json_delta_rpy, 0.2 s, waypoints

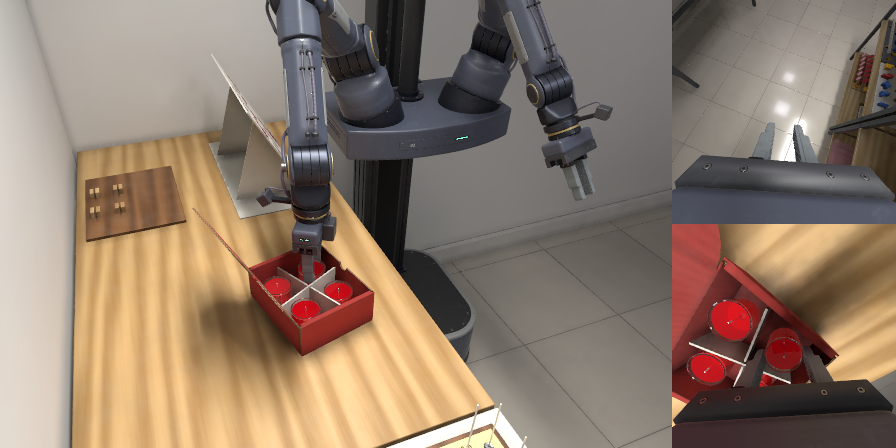R 470 -422 57, 0 0 -100, -88 47 0, 53. L 520 145 150, 54 21 -82, 35 -94 0, 26. Base. Camera 1248 -635 726, -77 26 -58, 32 95 0

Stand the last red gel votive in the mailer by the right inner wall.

{"right": {"position": {"x": -0.1, "y": -0.1, "z": 0.2}, "rotation": {"roll": 0.2, "pitch": -0.3, "yaw": 0.1}, "grip": 0.53}, "left": {"position": {"x": 0.3, "y": 0.5, "z": -0.4}, "rotation": {"roll": -0.9, "pitch": -0.1, "yaw": 0.1}}, "base": {"forward": -0.1, "left": -0.1, "turn_left": 0.0}}
